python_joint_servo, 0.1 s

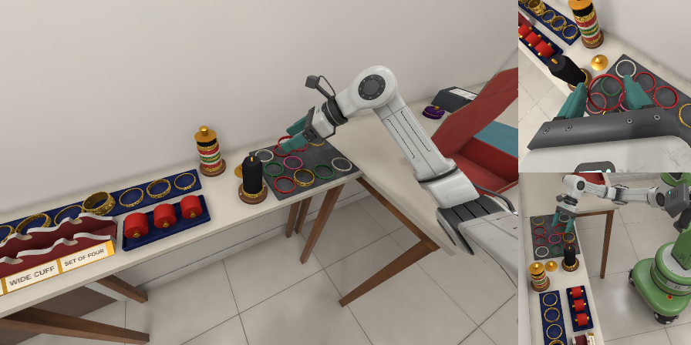R joints 87 52 -61 104 -101 84 -32, 789 -208 1052, 59 38 -71, 55 -84 1, 67. Torso joints 450. Base. Camera 504 143 1373, 53 -45 -72, -64 -77 0
arm.servo_j([1.522, 0.903, -1.060, 1.814, -1.770, 1.460, -0.552])
arm.gripper.move(0.067)
torso.move(0.450)
base.move(0.000, 0.000, 0.000)

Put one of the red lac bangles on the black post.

arm.servo_j([1.445, 0.920, -1.053, 1.899, -1.784, 1.471, -0.434])
arm.gripper.move(0.065)
